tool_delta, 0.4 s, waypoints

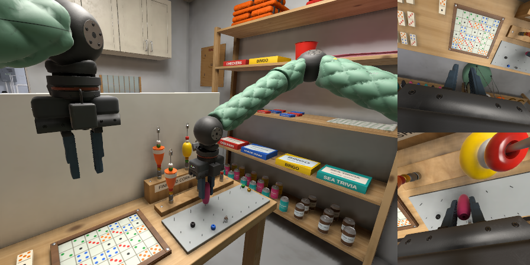R 33 341 547, 0 100 0, 77 0 64, 26. L -189 144 300, 0 100 0, 77 0 63, 24. Camera 401, 1 25 97, 100 -3 0

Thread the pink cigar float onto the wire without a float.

R505511423500500500497 L499500500500500500500
